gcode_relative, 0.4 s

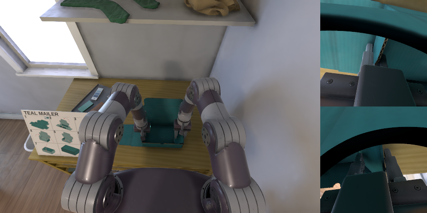R 413 -103 54, -24 5 -97, 0 -100 -5, 42. L 435 127 15, 0 0 -100, 0 -100 0, 7. Base. Head 2 54. Camera 15 3 898, 59 2 -81, 4 -100 0

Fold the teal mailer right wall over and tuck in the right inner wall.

T1 G91 G1 X-25.3 Y-10.1 Z-13.4 A-1.3 B14.4 C0.1 S15.4
T2 G91 G1 X0.0 Y0.0 Z0.0 A0.0 B0.0 C0.0 S0.1
